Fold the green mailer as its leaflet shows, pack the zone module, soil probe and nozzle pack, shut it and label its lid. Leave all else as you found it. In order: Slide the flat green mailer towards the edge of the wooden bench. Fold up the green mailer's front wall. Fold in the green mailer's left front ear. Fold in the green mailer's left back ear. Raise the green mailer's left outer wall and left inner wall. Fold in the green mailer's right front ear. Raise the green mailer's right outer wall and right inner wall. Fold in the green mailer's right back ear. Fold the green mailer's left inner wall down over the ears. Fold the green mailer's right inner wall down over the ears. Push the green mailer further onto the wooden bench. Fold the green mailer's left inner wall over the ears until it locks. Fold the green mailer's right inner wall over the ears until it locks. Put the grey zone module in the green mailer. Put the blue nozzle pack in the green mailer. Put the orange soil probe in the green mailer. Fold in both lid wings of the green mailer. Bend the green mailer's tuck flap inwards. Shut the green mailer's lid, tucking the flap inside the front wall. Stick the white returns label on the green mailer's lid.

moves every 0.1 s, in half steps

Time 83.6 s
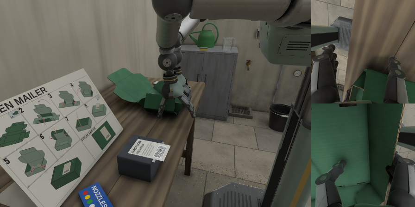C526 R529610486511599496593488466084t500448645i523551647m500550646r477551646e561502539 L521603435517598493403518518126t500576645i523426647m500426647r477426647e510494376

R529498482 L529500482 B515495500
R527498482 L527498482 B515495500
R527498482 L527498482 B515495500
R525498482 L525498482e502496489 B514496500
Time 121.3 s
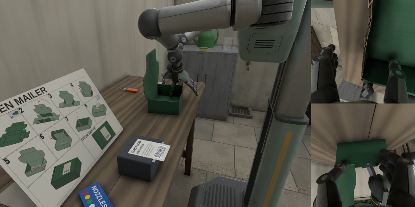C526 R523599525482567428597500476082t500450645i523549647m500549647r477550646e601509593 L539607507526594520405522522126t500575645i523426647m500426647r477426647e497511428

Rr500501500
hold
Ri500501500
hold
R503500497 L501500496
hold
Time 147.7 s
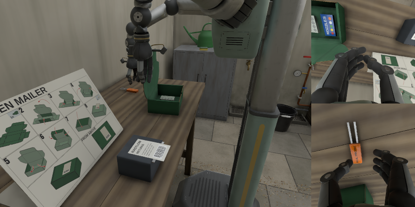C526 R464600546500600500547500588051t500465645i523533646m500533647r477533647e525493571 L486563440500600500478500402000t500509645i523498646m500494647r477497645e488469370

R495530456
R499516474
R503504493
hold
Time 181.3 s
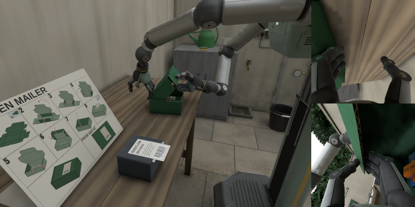C526 R526581483413467463461592509009t500483645i523505645m500509646r477514648e613560562 L478599493488593535405479521091t500554645i523447647m500446646r477446646e545502425

Rt500488499i500517502m500513500r500510499 Lr500497500
Rt500487498i500515501m500512500r500509499 Lm500497499
Rt500489499i500510501
Rr500503500
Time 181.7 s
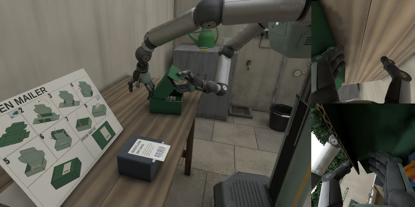C526 R526581483413467463461592509038t500467644i523522646m500523646r477524646e613560562 L478599493488593535405479521091t500554645i523447646m500446646r477446647e545502425

R508490498498500488500
R516478497494500473500t500501500 Lm500498500r500499500
R522472495493500467500t500503500
R521470493493498467500t500505500 Lm500499500
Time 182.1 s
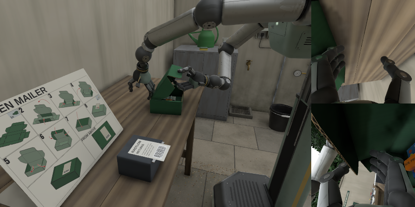C526 R528577483409480464477597505043t500465644i523524647m500525646r477525647e615556569 L479599493488593535404480522092t500554645i523447646m500445646r477445647e545502425

R515472495493498465500t500506500 Lr500500499
R509474496493500465500
R511476496493500467500t500504501e492462528 Lm500501500
R515476495491498469500t500499501i500505500m500504500r500504500
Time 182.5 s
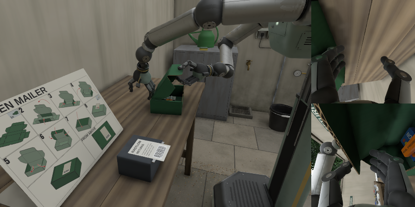C526 R531573483407503464503600500037t500470644i523524647m500525646r477525647e615548577 L479599493488593534405480522092t500554645i523447646m500445646r477446646e545502425

R531480491493498475500t500497500i500506500m500506500r500505500 Lm500502500r500500501
R548488488496500480500
R558492486496500482500t500499500
R558492486497500484500 Lr500501500
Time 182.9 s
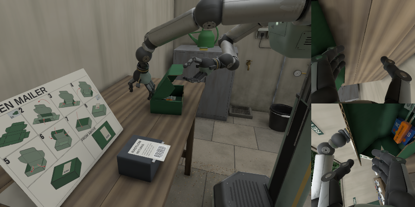C526 R540570480409517463520598495045t500468645i523530647m500530646r477530647e617546580 L479600493488593534405479522090t500554645i523447646m500446646r477446647e545502425

R539496490498500490500
hold
hold
hold
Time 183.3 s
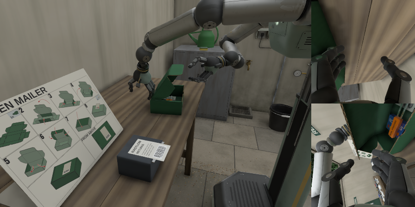C526 R544570479409521463525597494045t500468645i523530647m500531646r477530647e619548580 L479599493488593535405479522090t500555645i523447646m500447646r477447647e545502425

hold
R504498499
hold
R504498499
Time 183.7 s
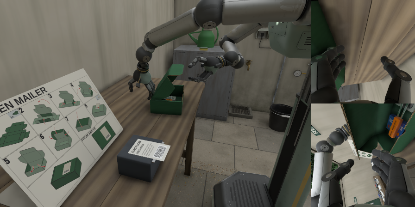C526 R545570480409521463525597494045t500468645i523530647m500531646r477530647e619548580 L479599493488593535405479522090t500555645i523447646m500447646r477447647e545502425

hold
hold
R496484501497498484500 L503498497
R493468504494496471500e472414543
R493466506496496470500 L503498497
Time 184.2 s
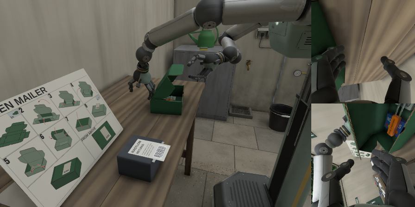C526 R544568480412527462532594492045t500468645i523530647m500531646r477530647e616539584 L479599493488593535405479522090t500555645i523447646m500447646r477447647e545502425

R493472506496496472500 L503500497500498500500
R495476503495498475500 L503498495
R495478505497498474500
R495478505497496474500
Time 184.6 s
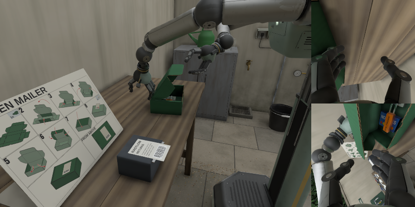C526 R542562481419542459550586489045t500468645i523530647m500531646r477530647e612520591 L479600493487593534404479521090t500555645i523447646m500447646r477447647e545502424

R493478508497496474500 L503498497
R491476508495496468500 L505498497
R490474508496498464500 L505498495500498500500
R484480510500502461500
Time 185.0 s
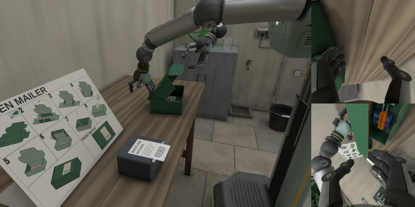C526 R539556484432558455569571488045t500468645i523530647m500531646r477530647e606503591 L479599493487593534404479520090t500555645i523447646m500447646r477447647e545502424

R479488507506506460500
R477494507508508461500
R477496507509508463500 Lm500500501
R477496505511506465500 L505498495500498500500
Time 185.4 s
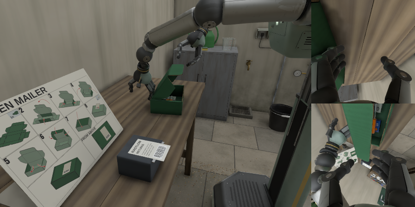C526 R534555486450577461586549486045t500468645i523530647m500531646r477530647e597491583 L479600493487593534404480520090t500555645i523447646m500447646r477447647e545502423

R477496505511506465500
R477498505511508465500e461464449
R477500505511508465500
R478506505513504467500 L505498497
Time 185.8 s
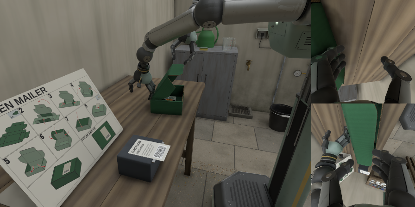C526 R529555488471591470595525484045t500468645i523530647m500531646r477530647e589483572 L479600492487593534404480519090t500555645i523447646m500447647r477448647e545502423

R482512502516500468500e458468425 L505498495500498500500
R486516501518500468500e459460415
R485516499520500467500e461460402
R485516499520500467500e464462389
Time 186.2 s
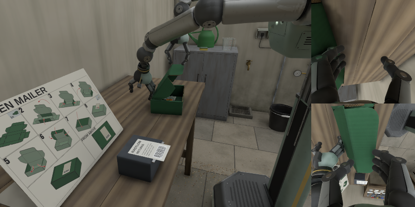C526 R525558489495598482599502485045t500468645i523530647m500531646r477530647e580475555 L479600492487593534404480518090t500555645i523447646m500447647r477448647e545501422

R484516501518500468500e470464376 L505498497500498502500
R484518503518500468500e472480361
R486516503516500470500e479500353 L503498497
R492506500511500483500
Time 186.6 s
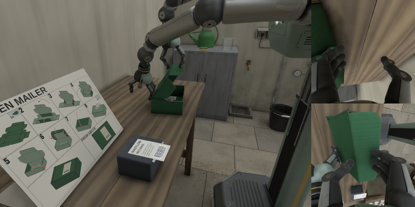C526 R522562490520598494596479484045t500468645i523530647m500531646r477530647e574470526 L480600491486593534404479517090t500555645i523447646m500447647r477447647e545501421

hold
L504496501
hold
L504498501
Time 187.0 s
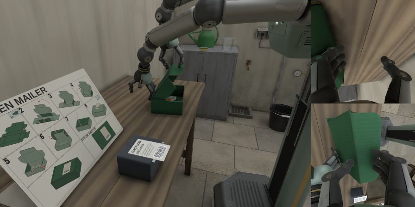C526 R521562490522598496596478483045t500468645i523530647m500531646r477530647e574470522 L480600491486593534404479517090t500555645i523447646m500447647r477447647e544501421

hold
R506500501
hold
hold
